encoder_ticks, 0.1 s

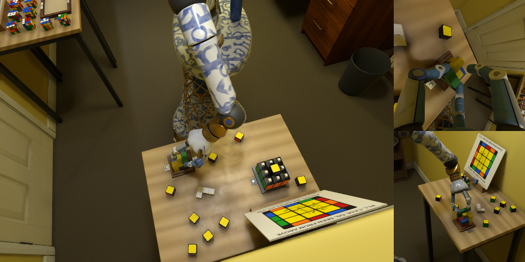R joints 15 46 26 99 105 -64 14, 571 -137 90, 12 -67 -73, -77 -53 36, 40, tips 0 -29 147, 21 12 145, -27 15 147. Torso joints 509. Camera 899 -56 879, -47 -2 -88, 9 99 -7
2220,2576,2340,3179,3237,1315,2205,40,0,-29,147,21,12,145,-27,15,147,509

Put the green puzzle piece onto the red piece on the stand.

2219,2580,2338,3178,3235,1316,2209,25,0,-25,146,22,13,145,-23,10,145,509
